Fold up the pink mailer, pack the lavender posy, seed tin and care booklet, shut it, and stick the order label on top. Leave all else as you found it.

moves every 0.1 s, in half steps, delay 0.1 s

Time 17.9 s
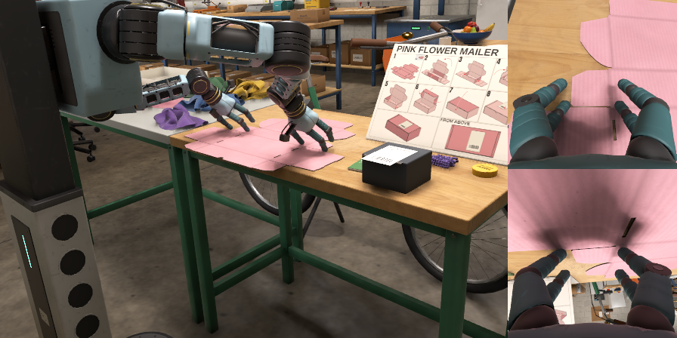C521 R533606594540579547431492572070t518457631i519543631m481543631r481457631e514528499 L476606655551577539568492427069t519543631i519457631m481458631r481543631e373571612

R442506455 L445508457488500509500
R458504466498502506500 L459504468490500507500m500498500
R482484487 L483484490
R495462504t502495501i500505500m500505500r500495500 L503462510493498500500t500495500i500506500m500506501r500495500
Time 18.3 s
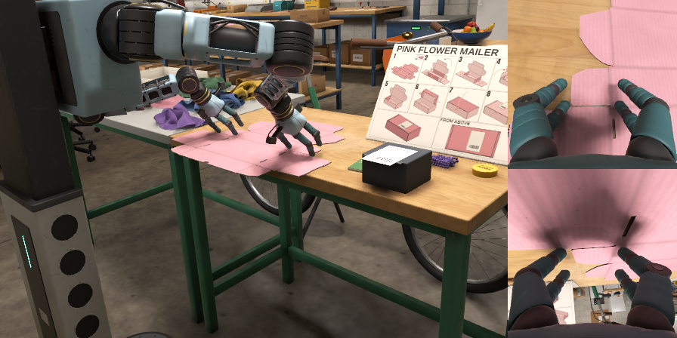C521 R525606587538581545431492572070t519457631i519543631m481543631r481457631e514528494 L468606648547581535568492427069t519543631i519457631m481457631r481543631e368572611

R465452507504500498500 L510454527487498483500t500489500i500512500m500512501r500489500
R418452500507500490500t499496500e501490506 L504460538481498469500t500489500m500512500r500489500e478492513
R377460489507500483500 L494470545473498455500t500490500i500511500m500511500r500489500
R357466484509502482500 L489476549470498450500t500494499i500509499m500509499r500491499
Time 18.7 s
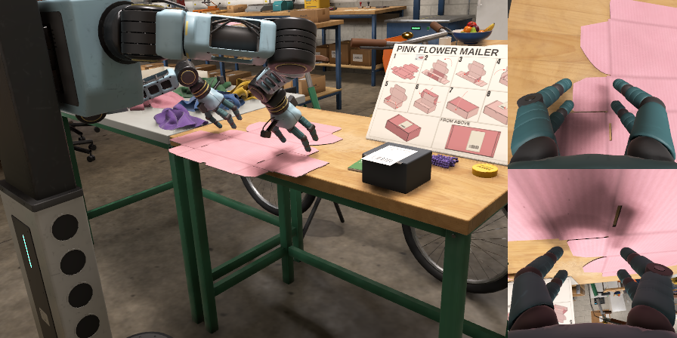C521 R518600587540579546431492572079t520452632i519547631m481547631r481453631e514526494 L469600652554579530567481428050t519533631i519467631m481467631r481534632e366571613

R351480483509502482500t499500500 L489478552466500448500t500496500i500504500m500504500r500496500
R351494483509502482500 L491480553465500450500t500492499i500511498m500511498r500489498
R351508480510500480500e473552577 L491480553464502451500t500499500i500499500m500499500r500499500
R353518476511500481500e462560586 L491480553464502451500t500501500i500498500m500499500r500501500
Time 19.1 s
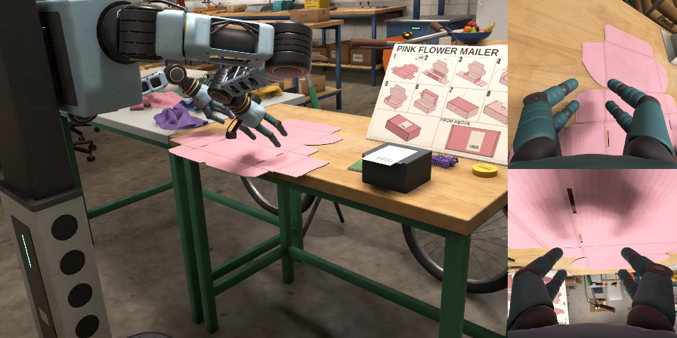C521 R495597585548573549431497573080t519452631i519548631m481548631r481452631e512532503 L468597660574565516558451435033t519525631i519476631m481475631r481525631e361571614

R365534478510500483500 L492480551463504453500
R384548479508502486500 L495482551460504453500m500498500
R421548486 L502486544459508455500
R457542491 L513494537458510456500
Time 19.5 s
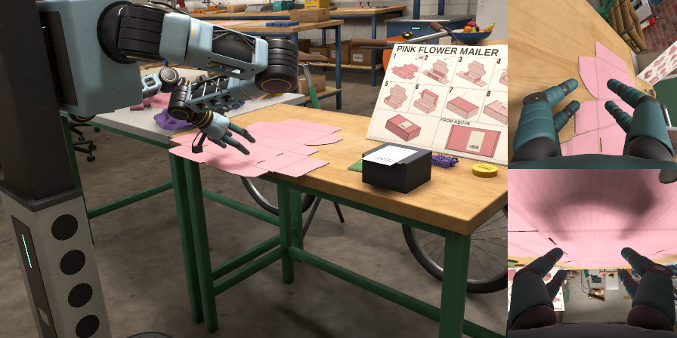C521 R475602582555565552432500573080t519452631i519548631m481548631r481452631e504543515 L467594668589546502540425447039t519528631i519472631m481473631r481528631e364570614

R484534495501500498500 L527504525456512458500
R496532495 L537510514458512462500
R500530497 L531508505470510473500
R501530498
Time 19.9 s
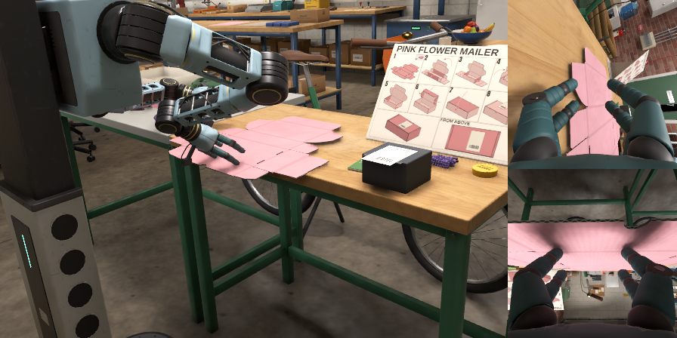C521 R472608581556564552432500573080t519452631i519548631m481548631r481452631e502546516 L471594673596524487518408465040t519528631i519472631m481472631r481528631e377566617

R500522497 L505502496495502494500
hold
hold
hold
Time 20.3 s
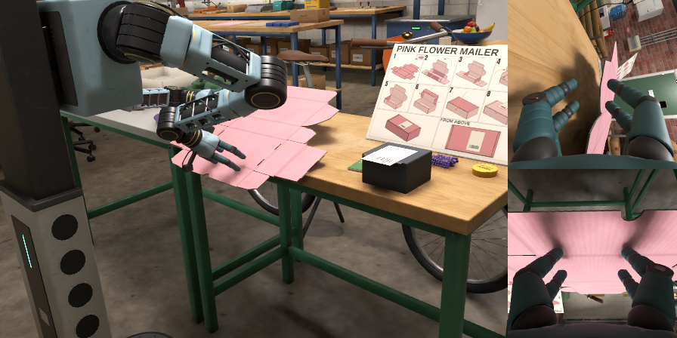C521 R472611581556564552432500573080t519452631i519548631m481548631r481452631e501547516 L473595672597519485513406469040t519528631i519472631m481472631r481528631e380565618

hold
L517494480t500495500i500505500m500505500r500495500
L532490464
L548490451t500495500r500495500
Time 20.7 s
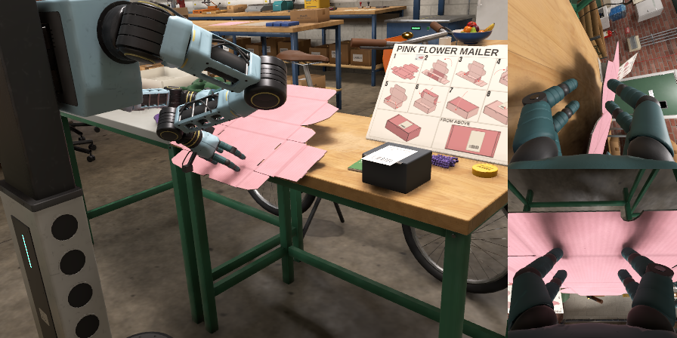C521 R472611581556564552432500573080t519452631i519548631m481548631r481452631e501547516 L474595671597519485513406469036t519526631i519474631m481474631r481526631e380566617

Ri500500499 L554492450t500495500i500504500m500504500r500495500
L557494450t500496500i500504500m500504500r500495500
L554494453t500495500i500504500m500504500r500495500
Rt500500499 L540494465t500495500i500504500m500504500r500495500
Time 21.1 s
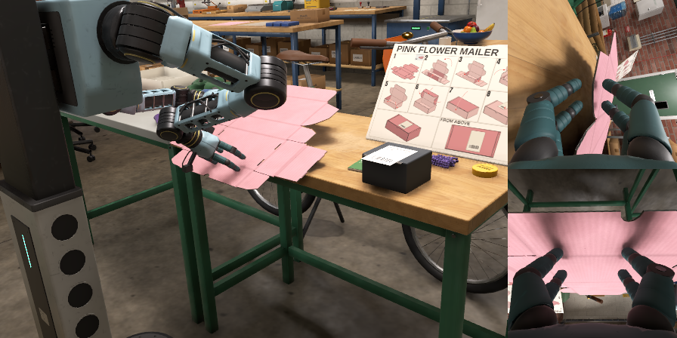C521 R472611581556564552432500573080t519452631i519548631m481548631r481452631e501547516 L483594664597519485514406469025t519520631i519479631m481479631r481520631e382568613

Ri500500501 L523496479t500495500i500504500m500504500r500495500
Lt500495500i500504500m500504500r500495500
Lt500495500i500504500m500504500r500495500
Rt500500501 Lt500495500i500504500m500504500r500495500
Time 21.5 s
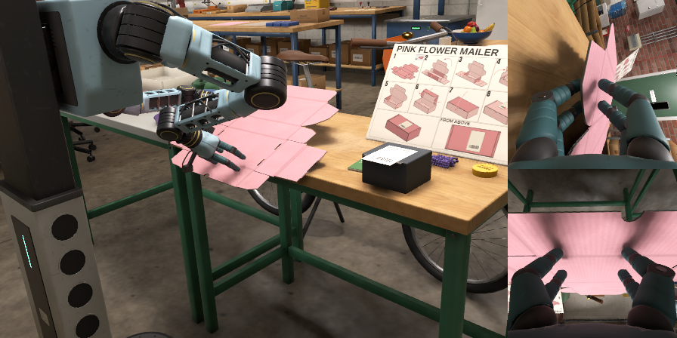C521 R472611581556564552432500573079t519452630i519548631m481548631r481452631e501547516 L487593661597519485514406469015t519514631i519483631m481483631r481515631e384568612

Lt500495500i500504500m500504500r500495500
Lt500495500i500504500m500504500r500495500
Lt500495500i500498500m500499500r500495500
Lt500495500r500495500
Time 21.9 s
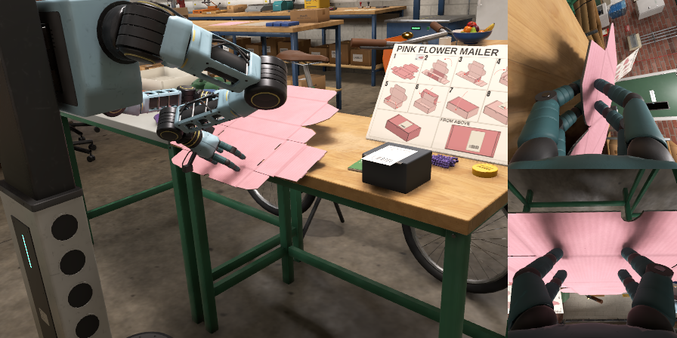C521 R472611581556564552432500573079t519452631i519548631m481548631r481452631e501547516 L487593661597519485514406469005t519508631i519487631m481488631r481509631e384568612

R503496502 Lt500499500i500501500m500501500r500499500
R513476512i500501500 Lt500493496i500514495m500514495r500489494
R527454525e519466501 Lt500486492i500526488m500525488r500478487
R540444537e522456501 Lt500481488i500531482m500530482r500472481
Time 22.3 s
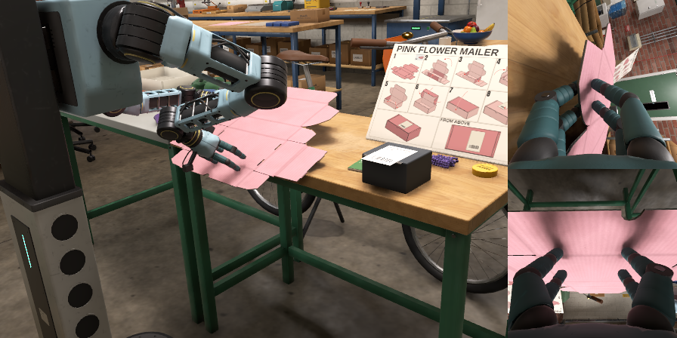C521 R473609582556564552432500573080t519452631i519548631m481548631r481452631e502545516 L487593661597519485514406469000t519504630i519489630m481489630r481505630e384568612

R551450545e523454499 Lt500482489i500528483m500528483
R560468554 Li500527484m500527484
R561488555 L498498496502500497500r500474483
R546508542 L496498495513498485500t500483490
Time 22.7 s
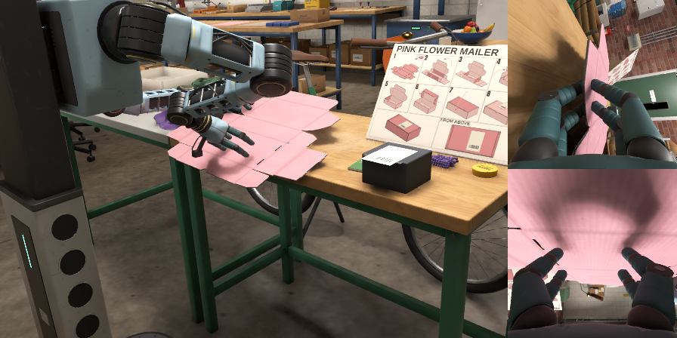C521 R481602590556564552432500573080t519452631i519548631m481548631r481452631e505539516 L487593661597519485513406469000t519503629i519490630m481491630r481504629e384568612

R526522522 L493498492526498472500
R508530506 L488500486536498462500
R501530498 L480498480544502458500t500487493i500521489m500521489r500480488
R500528497i500499500 L471486471557516463500t500495498i500507497m500508497r500493497
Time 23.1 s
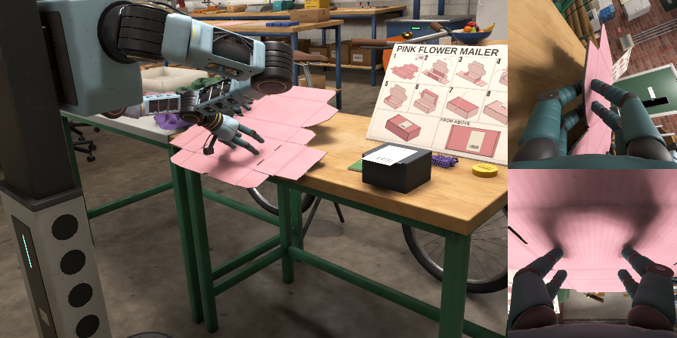C521 R485604594556564553432500573080t518452631i519548631m481548631r481452631e505540516 L486593660599507487500410456000t519503629i519490630m481491630r481504629e385570609

L467470463573530469500t500501500i500499500m500499500r500501500
Ri500501500 L464460451585540476500t500503500i500497500m500497500r500504500
Rt502502500 L462460440593544479500t500506500i500496500m500497499r500506500
R504520498 L459466430599548481500t500505500
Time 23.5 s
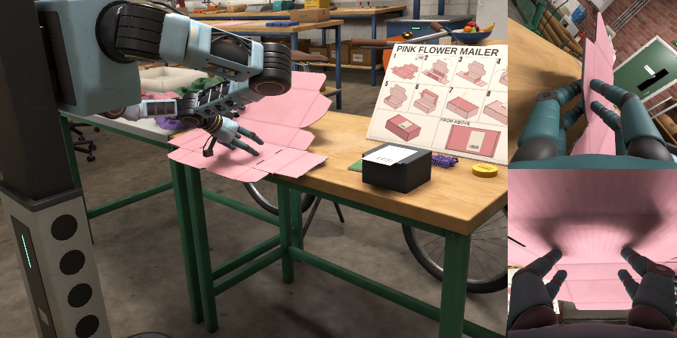C521 R485605594556564553432499573080t517451631i519547630m481548631r481452631e505541516 L480588654596498473478435427004t519505629i519485631m481487631r481506630e383570610

Rt502502500i500501501 L460474426601552480500i500501499
L460484426599550481500i500504498e464500516
Rt503503501 L464492431587544482500t500499501i500501499m500499500r500498501
R502516497498500499500 L474498451559532487500t500499502
